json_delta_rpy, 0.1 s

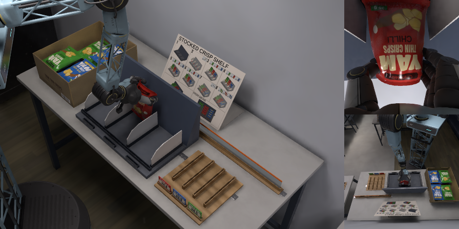R 668 172 137, 63 52 -57, -58 81 10, 75, tips 0 -52 176, 30 47 178, 0 46 178, -30 45 178. Base. Camera 553 -1256 1472, 11 69 -72, 99 -16 0

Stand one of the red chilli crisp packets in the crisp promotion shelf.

{"arm": {"position": {"x": 2.6, "y": 1.7, "z": -6.0}, "rotation": {"roll": -0.2, "pitch": 0.5, "yaw": 0.6}, "grip": 0.48}}
